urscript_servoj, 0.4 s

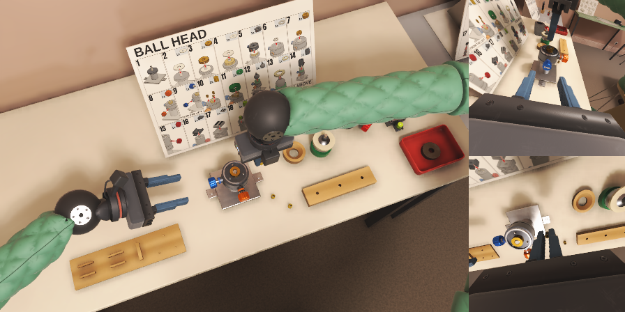R joints 101 37 -89 123 101 -92 80, 599 -45 114, 0 0 -100, 9 -100 0, 9. L joints 92 73 -96 132 142 -30 119, 578 149 107, 9 -93 -34, -100 -9 0, 45. Torso joints 469. Camera 295 99 950, 36 -10 -93, -26 -97 0
servoj([1.7643, 0.6512, -1.5581, 2.1386, 1.7635, -1.5984, 1.4021]) # right
rq_move(234) # right
servoj([1.5983, 1.2741, -1.6816, 2.3015, 2.4757, -0.5210, 2.0852]) # left
rq_move(150) # left
set_torso([0.469])

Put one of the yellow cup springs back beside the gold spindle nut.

servoj([1.7833, 0.5262, -1.5459, 2.0505, 1.7860, -1.5997, 1.4411]) # right
rq_move(237) # right
servoj([1.6025, 1.2725, -1.6836, 2.3037, 2.4706, -0.5187, 2.0920]) # left
